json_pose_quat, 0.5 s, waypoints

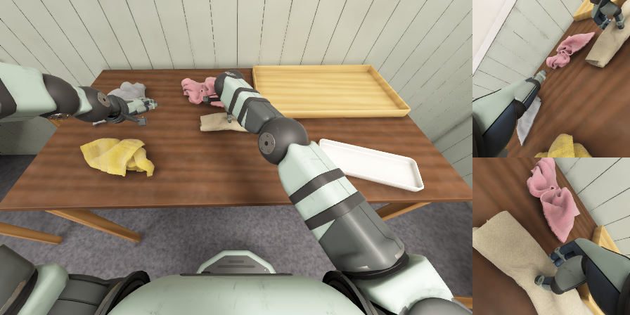R 661 28 38, -18 0 -98, 98 5 -18, 14, tips 13 18 104, 18 46 105, 4 41 106, -10 63 102. L 528 286 129, 10 0 -99, -99 0 -10, 24, tips 46 -87 62, 22 -120 82, 4 -129 85, -15 -122 81. Base. Head 0 55. Camera 126 2 523, 57 0 -82, 0 -100 0
{"right": {"position": [0.661, 0.028, 0.038], "rotation": [0.064, -0.688, -0.720, 0.062], "gripper": 0.014, "thumb": [0.013, 0.018, 0.104], "index": [0.018, 0.046, 0.105], "middle": [0.004, 0.041, 0.106], "ring": [-0.010, 0.063, 0.102]}, "left": {"position": [0.528, 0.286, 0.129], "rotation": [0.036, -0.705, 0.708, -0.035], "gripper": 0.024, "thumb": [0.046, -0.087, 0.062], "index": [0.022, -0.120, 0.082], "middle": [0.004, -0.129, 0.085], "ring": [-0.015, -0.122, 0.081]}, "base": [0.000, 0.000, 0.000], "head": [0.001, 0.961]}

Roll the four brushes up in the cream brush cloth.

{"right": {"position": [0.665, 0.029, 0.035], "rotation": [0.063, -0.688, -0.720, 0.064], "gripper": 0.011, "thumb": [0.013, 0.019, 0.104], "index": [0.018, 0.047, 0.104], "middle": [0.004, 0.040, 0.105]}, "left": {"rotation": [0.038, -0.703, 0.709, -0.038], "gripper": 0.025, "thumb": [0.047, -0.087, 0.063], "index": [0.022, -0.119, 0.083], "ring": [-0.015, -0.121, 0.082]}}
